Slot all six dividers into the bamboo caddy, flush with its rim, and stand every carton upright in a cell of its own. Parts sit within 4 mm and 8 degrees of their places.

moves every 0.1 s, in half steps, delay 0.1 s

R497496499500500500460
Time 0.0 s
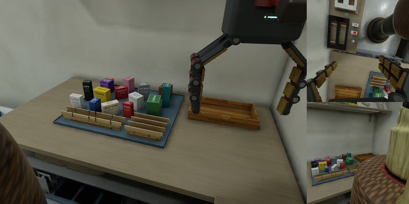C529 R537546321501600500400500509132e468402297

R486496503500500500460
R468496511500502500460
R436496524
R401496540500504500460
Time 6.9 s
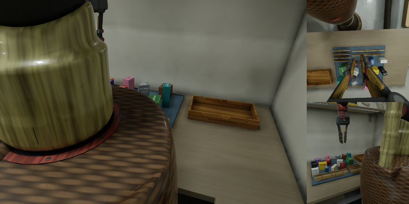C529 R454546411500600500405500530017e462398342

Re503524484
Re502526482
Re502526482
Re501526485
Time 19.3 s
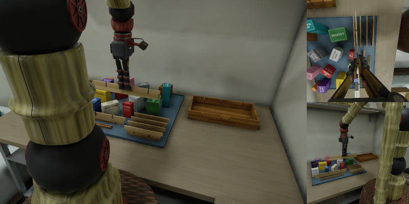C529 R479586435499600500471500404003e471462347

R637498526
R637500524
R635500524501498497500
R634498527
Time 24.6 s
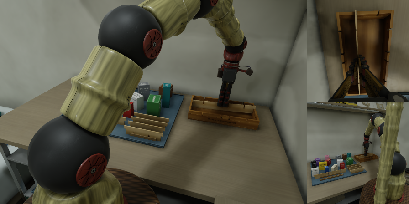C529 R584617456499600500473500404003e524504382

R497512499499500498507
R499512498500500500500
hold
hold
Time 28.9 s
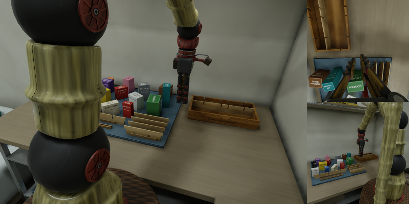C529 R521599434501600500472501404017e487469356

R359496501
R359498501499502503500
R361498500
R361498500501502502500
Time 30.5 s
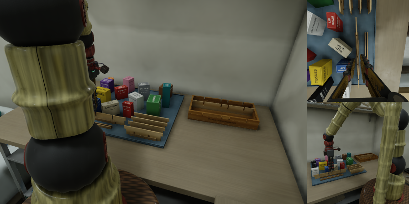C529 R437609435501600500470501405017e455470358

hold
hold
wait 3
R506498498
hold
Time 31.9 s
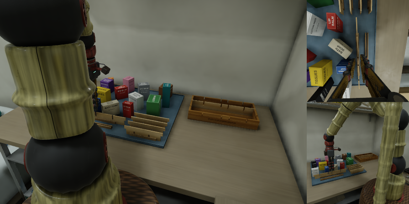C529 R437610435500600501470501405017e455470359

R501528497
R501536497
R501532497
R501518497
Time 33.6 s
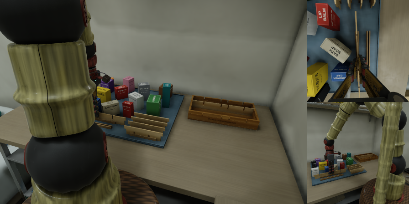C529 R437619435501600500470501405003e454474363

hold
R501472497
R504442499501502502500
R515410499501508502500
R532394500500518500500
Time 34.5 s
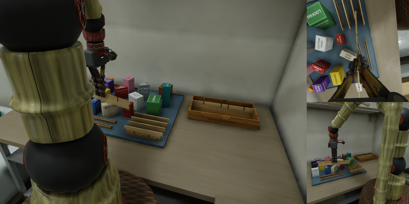C529 R458588435499600501432500426003e464463347

R643478505499590496500
R643492505499588496500
R643498505499588496500
R643500505499590498500
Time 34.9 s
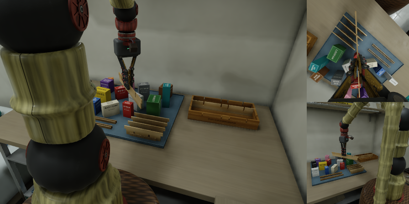C529 R487586437499600500402499481003e472463348

R643498505501590497500
R644498502501588497500
R644498502499588496500
R643498505499590496500
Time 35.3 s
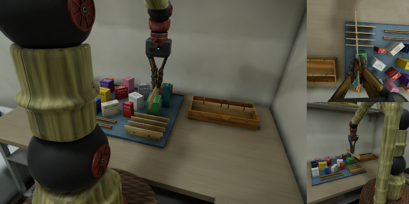C529 R513586438499600501407499536003e483466353

R642500507499590498500
R643500505501588497500
R642498503501588497500
R642498503499590496500
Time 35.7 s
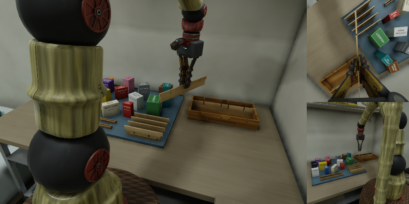C529 R546586439499600501453499588003e496471359

R640506503499588496500
R635516505499584498500
R613542504501572497500
R587566502501558497500
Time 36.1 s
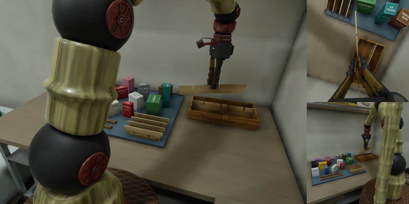C529 R571588441499600500505500600003e512481366

R548578499501534496500
R521570499501516497500
R502548499
R497528499
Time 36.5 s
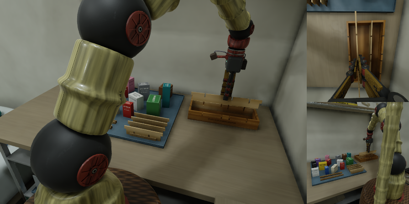C529 R580604441499600500527500596003e518488370

hold
R499504496
hold
hold
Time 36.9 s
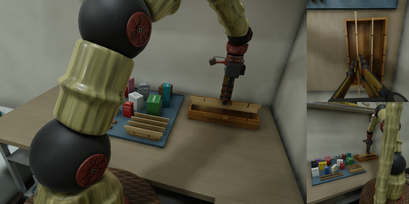C529 R580606441500600501526499596003e518489370

R497496499
hold
R495494497
R493494498
hold
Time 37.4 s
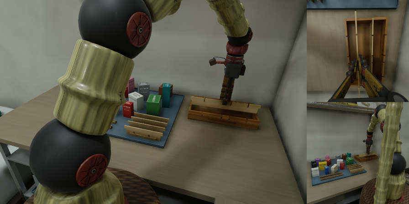C529 R580606441500600501526499596003e518489370

hold
hold
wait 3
R499500496499500496500
R501506496
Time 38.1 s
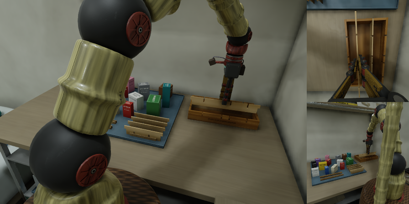C529 R580606441500600500526500596003e518489370

R499514496499500496500
R499520496499500496500
R499522498
R497516499
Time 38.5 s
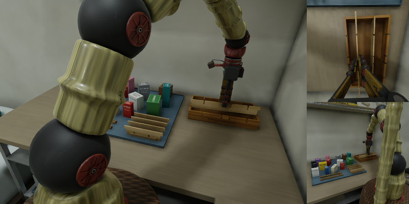C529 R580610440503600499526500596003e518490371

R496508499
R492500501502500499500
R494498500503500501500
R497500497502500506500
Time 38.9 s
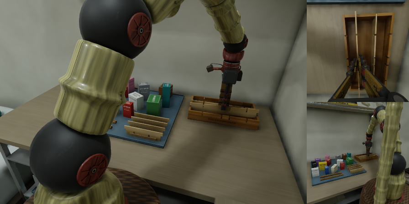C529 R579612441503600500526499596003e518491371

R499502496
R501504497
R499510498
R499518498
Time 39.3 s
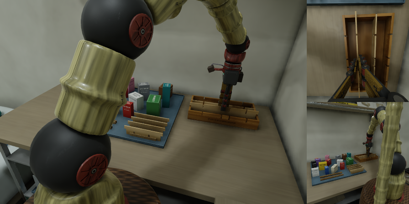C529 R580614441500600500526500596003e520492372

R499522496
R499518496
R499510498
R499504498
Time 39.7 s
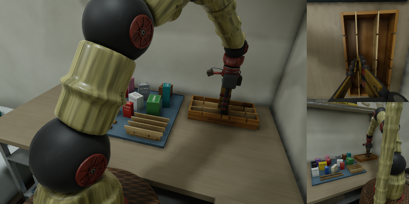C529 R580618440500600500527500596003e521494373

hold
hold
R497498499499500498510
R497498499499500498507
hold
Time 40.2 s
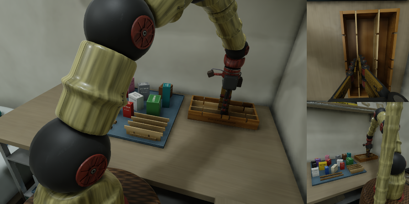C529 R580619440500600500527500596003e521494373

hold
hold
hold
hold
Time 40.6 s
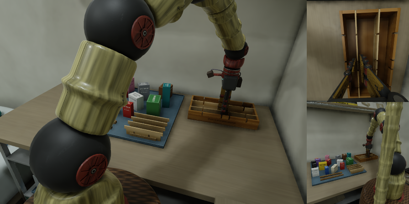C529 R580619441500600500527500596013e521494373

hold
R497474499
R497456499
R497448499
R492462494
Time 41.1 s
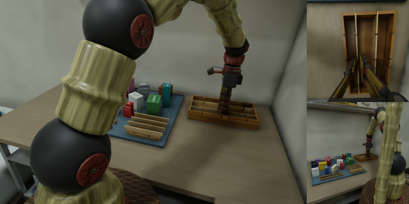C529 R580612440501600500527500596013e519491371

R470478487
R444490477
R408496464
R385494452500502500500
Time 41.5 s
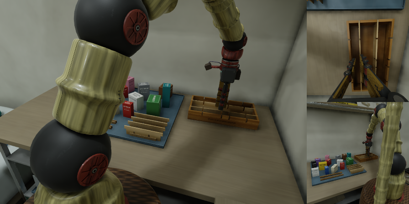C529 R569610436501600500527500596013e512484367

R373494448
R373496448
R373498450499502503500
R375498449
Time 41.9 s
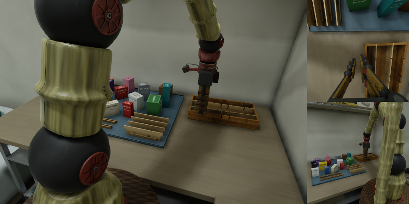C529 R546610427501600501528499596013e497474358

R375496447
R373496448
R371496449501502502500
R373496450
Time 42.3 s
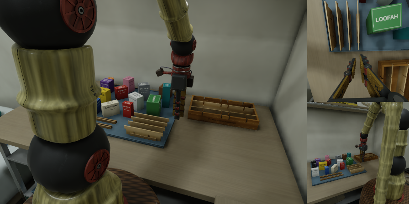C529 R516610415501600501529499596013e483467347

R380496450499502503500
R390498455
R415498465
R444498477
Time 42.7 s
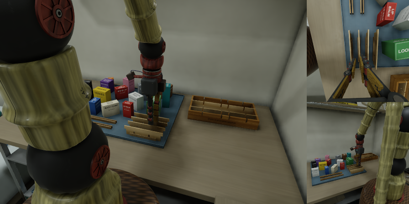C529 R495610407501600501530499595013e474464338

R473496488
hold
hold
R502498499
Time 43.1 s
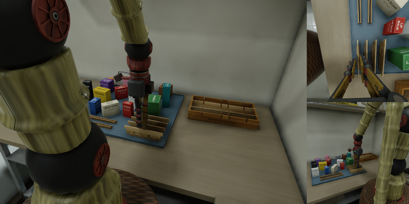C529 R490610405500600500530500596013e472463337

hold
hold
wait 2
R504498499
hold
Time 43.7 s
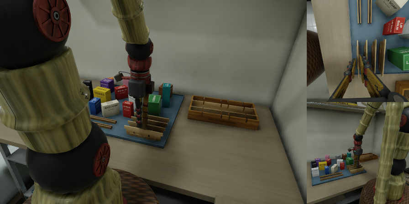C529 R490610405500600500530500595013e473463337

hold
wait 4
R501504497
R503514497
R503528497
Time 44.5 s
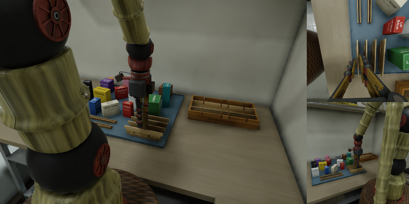C529 R490611405500600500530500595013e473464338

R502536499
R502530499
R501518497
R501508496
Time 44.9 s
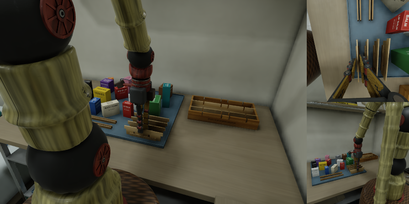C529 R491618405500600500530500595013e474466343

hold
hold
R500498500500500500487
hold
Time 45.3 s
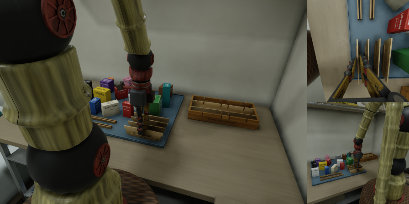C529 R490619405500600500530500595013e474466343

hold
R501496497
hold
hold
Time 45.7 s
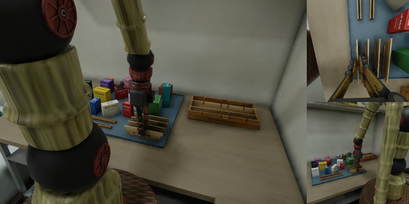C529 R491619405500600500530500595004e474466343

hold
hold
hold
hold
R501476497
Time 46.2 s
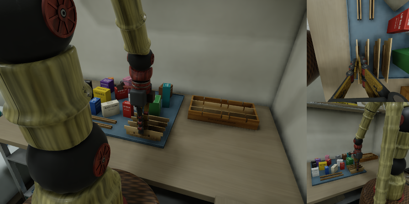C529 R491619405500600500530500595003e474466343

R504452499
R516432503500494500500
R535430509500486500500
R571450523500472500500
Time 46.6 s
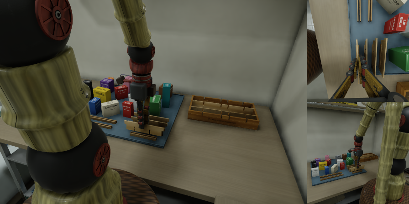C529 R494607406500600501525499597003e473463336

R604476533500460500500
R625494538500452500500
R630498541499450498500
R628498537501448497500
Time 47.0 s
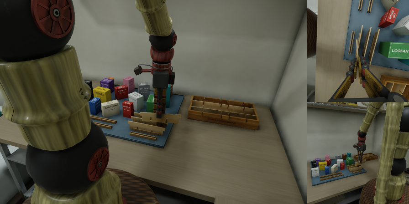C529 R517604414499600500493500600003e483465344

R627498538501448497500
R627498538501448497500
R627498539501450497500
R627500539501450497500
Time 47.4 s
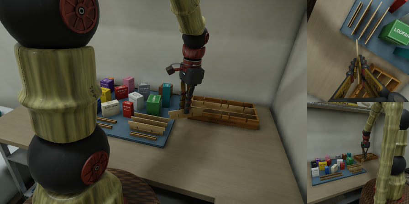C529 R541604421499600500462499592003e497471354

R627498539501448497500
R627498538501448497500
R627498538501448496500
R625498538501448496500
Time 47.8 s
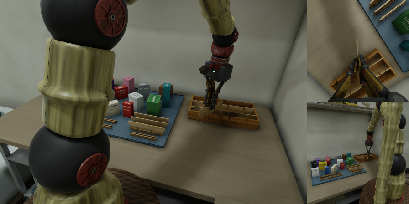C529 R571604430499600500428499569003e512481363

R623498539501450497500
R621498539501452497500
R616500537503454497500
R592498530503460497500
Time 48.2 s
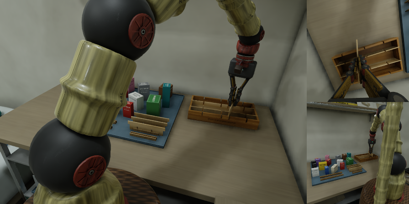C529 R594604437499600499410499544003e527495370

R566498520501472497500
R533496510501484497500
R511498502
R499504498
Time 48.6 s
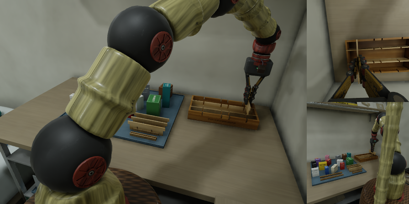C529 R606604441500600500404500527003e533502373

R497510499
hold
hold
R499496498
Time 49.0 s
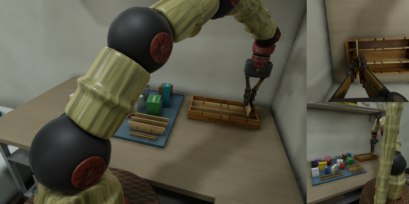C529 R606606441500600500404500527003e533503373

hold
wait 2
R495494497
hold
R495494497
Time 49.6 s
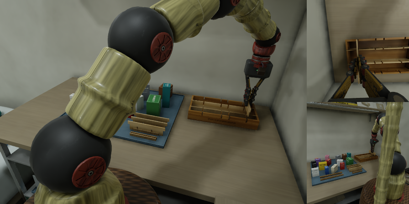C529 R606606441500600501404500527003e533502373

hold
hold
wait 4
R497502497504500499500
R495508497506500498500
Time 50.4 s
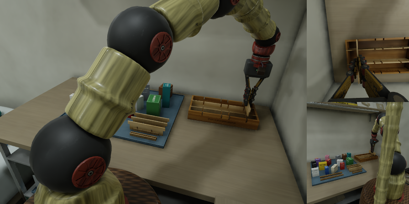C529 R606607441500600502404500527003e533502373

R495514497508500497500
R497516499508500497500
R497518499
R497516497
